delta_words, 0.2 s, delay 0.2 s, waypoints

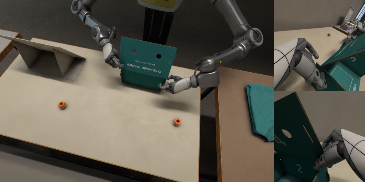R -56 634 481, 71 61 -36, -16 -35 -92, 0, tips 18 40 121, 20 54 122, 7 49 68, -11 46 61. L 171 669 408, -54 61 57, 73 0 69, 29, tips 14 -19 122, 16 -82 124, 7 -47 80, -11 -43 71. Base. Camera 797, 3 89 46, 100 -3 0

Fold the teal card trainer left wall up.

R right 2 down 8 near 1 tipaway 1 open 1t502520492i504481488m500500501r500500500 L left 16 down 2 away 5 tipaway 0 close 10t500499500i500500500m500500500r500500499
